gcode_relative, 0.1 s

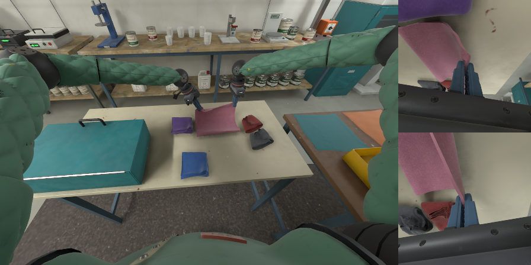R 815 -284 101, -11 -1 -99, 99 6 -11, 3. L 803 -67 100, -7 -47 -88, 96 -27 7, 4. Base. Head -5 48. Camera 137 -8 626, 66 -6 -75, -9 -100 0

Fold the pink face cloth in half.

T1 G91 G1 X0.0 Y0.0 Z0.0 A0.0 B0.0 C0.0 S0.0
T2 G91 G1 X0.0 Y0.0 Z0.0 A0.0 B0.0 C0.0 S0.0
